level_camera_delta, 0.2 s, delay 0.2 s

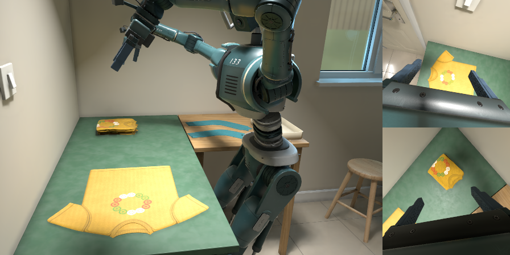R -315 219 1671, -25 96 11, 37 -1 93, 110. L -194 118 864, -56 82 -9, -18 -2 98, 110. Base. Camera 616, 1 33 95, 100 -3 0

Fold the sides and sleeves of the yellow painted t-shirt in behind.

R500500500 L512501457512494500500 B500500500
